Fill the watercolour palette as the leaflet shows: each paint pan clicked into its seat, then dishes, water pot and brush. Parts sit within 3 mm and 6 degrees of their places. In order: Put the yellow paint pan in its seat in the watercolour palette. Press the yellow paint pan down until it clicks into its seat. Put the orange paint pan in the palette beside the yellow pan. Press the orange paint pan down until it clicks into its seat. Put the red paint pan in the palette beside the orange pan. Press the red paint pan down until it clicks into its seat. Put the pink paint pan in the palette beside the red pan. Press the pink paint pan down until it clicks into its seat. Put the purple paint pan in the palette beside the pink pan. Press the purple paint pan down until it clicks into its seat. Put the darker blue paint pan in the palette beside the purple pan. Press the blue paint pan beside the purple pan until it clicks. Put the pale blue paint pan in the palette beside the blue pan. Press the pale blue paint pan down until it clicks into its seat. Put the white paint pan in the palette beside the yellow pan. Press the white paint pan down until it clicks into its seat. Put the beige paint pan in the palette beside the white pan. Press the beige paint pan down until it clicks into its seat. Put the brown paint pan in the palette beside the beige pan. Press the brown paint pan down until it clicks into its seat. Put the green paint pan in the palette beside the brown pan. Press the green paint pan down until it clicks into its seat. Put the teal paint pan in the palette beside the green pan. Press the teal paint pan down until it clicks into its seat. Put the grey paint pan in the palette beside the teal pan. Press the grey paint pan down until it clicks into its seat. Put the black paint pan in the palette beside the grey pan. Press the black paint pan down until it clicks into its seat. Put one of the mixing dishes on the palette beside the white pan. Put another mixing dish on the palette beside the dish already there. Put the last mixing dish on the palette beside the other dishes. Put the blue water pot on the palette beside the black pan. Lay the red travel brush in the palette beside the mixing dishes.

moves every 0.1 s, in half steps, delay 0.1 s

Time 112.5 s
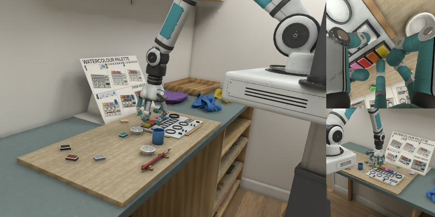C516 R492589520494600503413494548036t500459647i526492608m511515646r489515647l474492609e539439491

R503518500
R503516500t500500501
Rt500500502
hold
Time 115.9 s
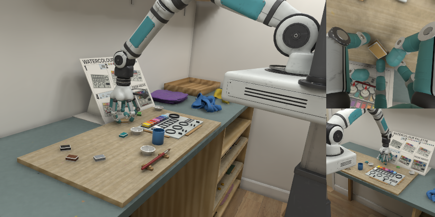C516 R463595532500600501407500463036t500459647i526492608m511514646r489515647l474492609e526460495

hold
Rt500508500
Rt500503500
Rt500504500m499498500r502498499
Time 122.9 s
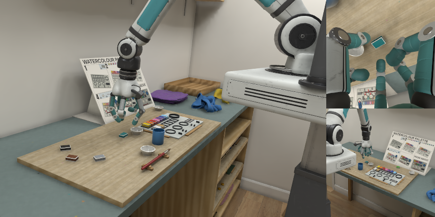C516 R466580484497600502407497535035t500459647i526492608m511514646r490515647l474492609e530438468

R430486395497492500500
R430488395499490498500
R430490395499490498500
R431490397497490500500
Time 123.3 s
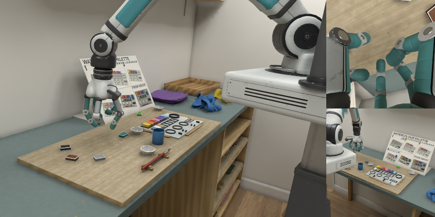C516 R452578464499600502405498530035t500459647i526492608m511514646r490515647l474492609e525443459

R437492405497490500500
R453494428
R469494453498496501500
R486494478
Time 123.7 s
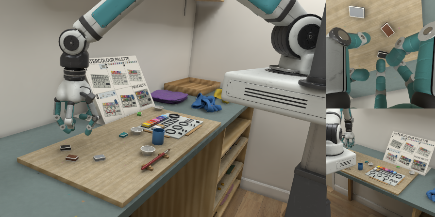C516 R438577444500600501403500524035t500459647i526492608m511514646r490515647l474492609e520451450

hold
R503498500
hold
R503502500
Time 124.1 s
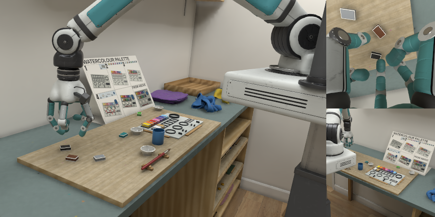C516 R436576441500600500403500523035t500459647i526492608m511514646r490515647l474492609e519453448

R503516498500498500500
R504536495499494498500
R504552495500492500500
R503558493500494500500
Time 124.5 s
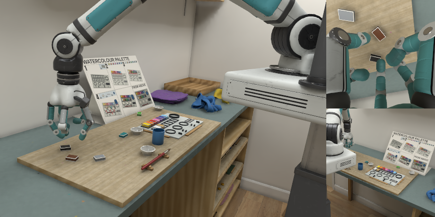C516 R436582440500600500402500520035t500459647i526492608m511514646r490515647l474492609e517458448

R504552495500494500500
R503542498
R504530499
R504520499
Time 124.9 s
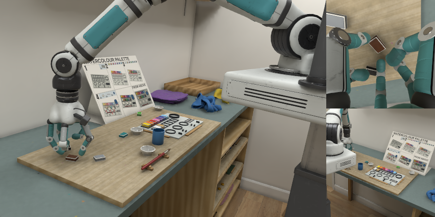C516 R436593439500600500401500517035t500459647i526492608m511514646r490515647l474492609e514464447

hold
R503500500
hold
hold
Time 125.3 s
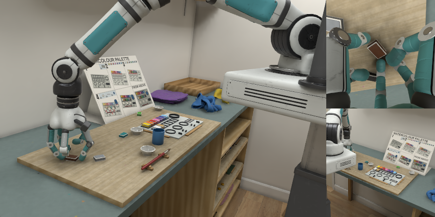C516 R437595439500600500401500517035t500459647i526492608m511514646r490515647l474492609e513465447

hold
hold
hold
R503496500
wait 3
Rt500510500m498497500r502496500
hold
hold
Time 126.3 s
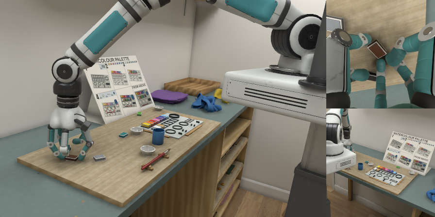C516 R437595439500600500401500517027t500466647i526492608m510513646r491513647l474492609e513465447

Rm499499500
Rt500504499m498498500
Rt500506498m497498500r501498499
Rt500508497m497497500r502497498
Rt500508497m497496499r502496498
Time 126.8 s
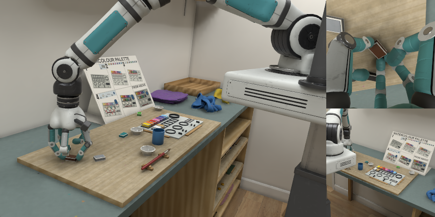C516 R437595439500600500401500517025t500469647i526492608m508512648r491512647l474492609e513465447

Rt500509496m497495498r502495497
Rm498495497r502494497
hold
hold
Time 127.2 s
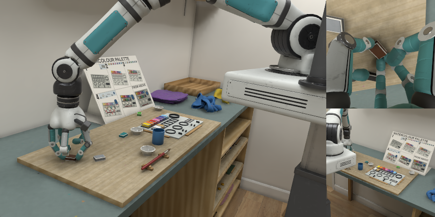C516 R437595439500600500401500517024t500470646i526492608m508512648r491512647l474492609e513465447

R507478507
R516460518500502500500
R539458548500506500500
R563468578500508500500
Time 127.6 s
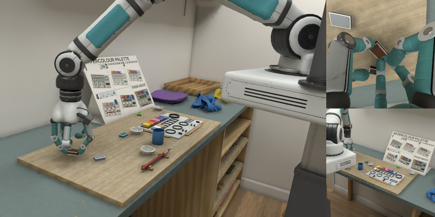C516 R440589444500600500402500519024t500470646i526492608m508512648r491512647l474492609e516458450

R576476595500510500500
R579484599500510500500
R579490599500510500500
R580492600502512499500
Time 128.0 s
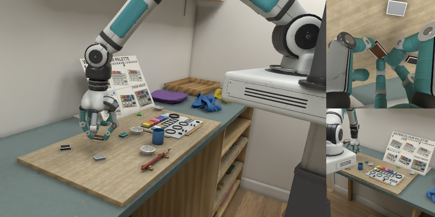C516 R457585465499600499403500526024t500470646i526492608m508512648r491512647l474492609e524445461

R580490600502512499500
R580490600499510498500
R580490600499510498500
R580492600502510499500
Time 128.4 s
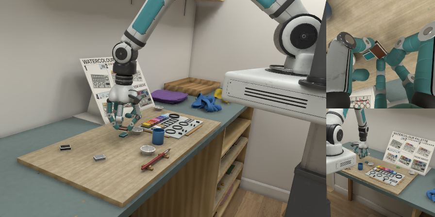C516 R472584485500600499406500533024t500470646i526492608m508512648r491512647l474492609e529440470

R580494600502512499500
R580496600502512499500
R580498600502510499500
R579500599502510499500
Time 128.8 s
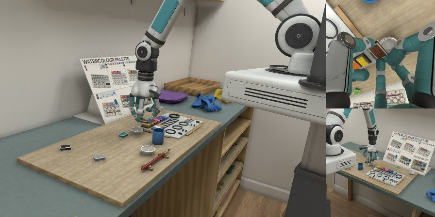C516 R491583509500600499409500541024t500470646i526492608m508512648r491512647l474492609e540435484

R575506594502510499500
R569516586502510499500
R548526559
R524528530
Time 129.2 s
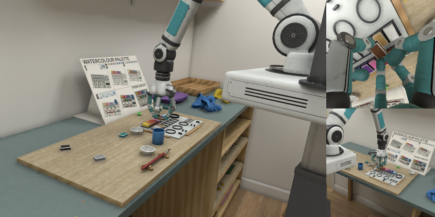C516 R504587527500600499412500547024t500470646i526492608m508513648r491512647l474492609e545436495

R509518509
R504504502501502502500
hold
R502498499
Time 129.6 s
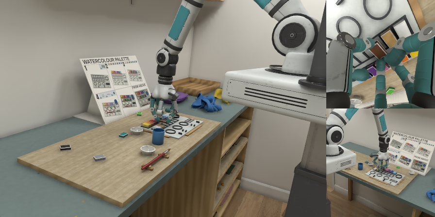C516 R505589528500600500412500548024t500470646i526492608m508513648r491512647l474492609e545438497

hold
hold
R503500500
R502500499
hold
